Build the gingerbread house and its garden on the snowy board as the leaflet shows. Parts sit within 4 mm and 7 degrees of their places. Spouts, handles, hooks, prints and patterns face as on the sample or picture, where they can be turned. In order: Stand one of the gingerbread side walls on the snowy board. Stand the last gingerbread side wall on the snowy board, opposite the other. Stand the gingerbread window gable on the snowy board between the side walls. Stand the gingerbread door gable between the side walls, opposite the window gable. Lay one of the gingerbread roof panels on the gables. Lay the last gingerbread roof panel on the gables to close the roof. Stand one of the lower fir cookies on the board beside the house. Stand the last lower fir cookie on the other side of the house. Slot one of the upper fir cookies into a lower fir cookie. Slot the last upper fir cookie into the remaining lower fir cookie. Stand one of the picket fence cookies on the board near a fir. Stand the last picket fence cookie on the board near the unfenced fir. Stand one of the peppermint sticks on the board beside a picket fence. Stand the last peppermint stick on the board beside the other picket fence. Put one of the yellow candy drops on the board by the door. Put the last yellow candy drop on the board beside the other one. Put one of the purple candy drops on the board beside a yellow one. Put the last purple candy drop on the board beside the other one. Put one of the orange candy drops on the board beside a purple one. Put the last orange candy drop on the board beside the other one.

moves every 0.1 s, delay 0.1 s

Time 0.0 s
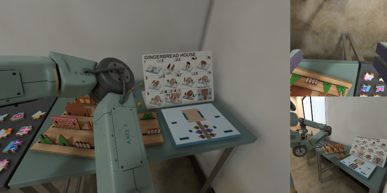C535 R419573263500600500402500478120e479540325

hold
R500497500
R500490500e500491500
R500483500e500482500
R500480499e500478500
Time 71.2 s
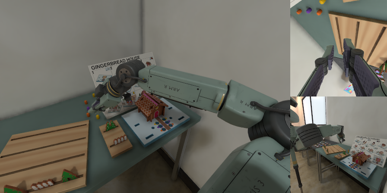C535 R448585353436574522521544413017e566548292

R465490479519473485500e471499533
R466490478517472485500e467501535
R466490476516471486500e464499533
R466490475516471486500e460500532
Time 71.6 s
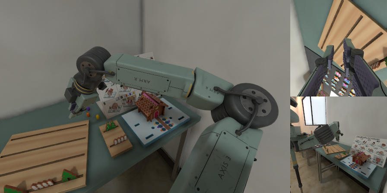C535 R433580344446582519563554445017e553548307

R467490475515470486500e456499530
R467490473514469486500e454494525
R468490473513469487500e452497523
R469490472512469488500e449500521
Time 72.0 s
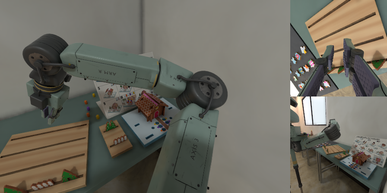C535 R418576333456589515589545492017e535547320

R468491470511467487500e443503520
R468492470511467487500e442499514
R467493469510467488500
R467495468508466489500
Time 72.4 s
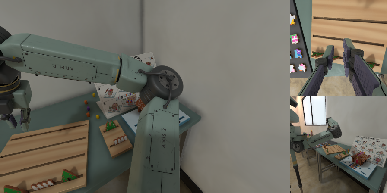C535 R405572320468594511587525543017e511547328

R467498466507466489500
R466502465506466489500
R466508465505465490500
R467516466504465490500
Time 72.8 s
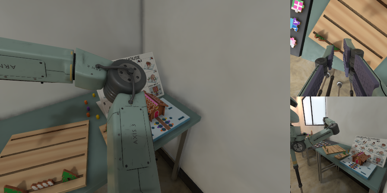C535 R390572305480598507557506582017e487542327

R469528468503465491500
R473538473502466492500
R481546480500467492500
R487551485500469493500
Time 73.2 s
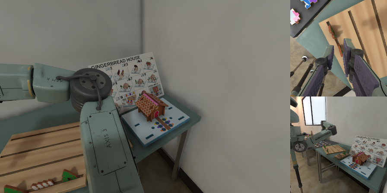C535 R377585293491600503508498600017e465546324

R493549491499474494500
R497542496499480496500
R499531499499487498500
R500518500500494499500
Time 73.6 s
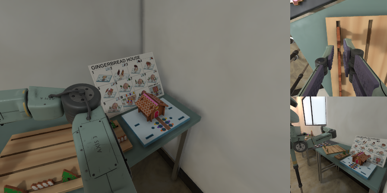C535 R374605289499600500472500596017e457558324

R500508500500498500500
hold
hold
hold
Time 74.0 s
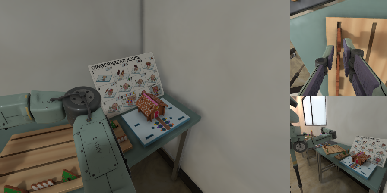C535 R374608289500600500469500595017e456560325

R500505501500501500508
R500511501
R500516501
R500517500
R500518500
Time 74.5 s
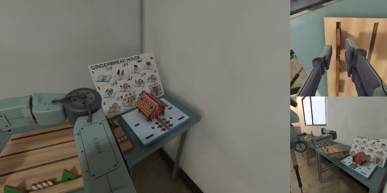C535 R374612290500600500470500595025e457562325

R500518500
R500514500
R500508500
hold
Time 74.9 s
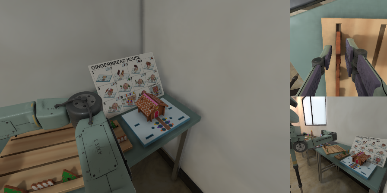C535 R374619290500600500470500595025e457566326

hold
hold
R500500500500500500475
hold
hold
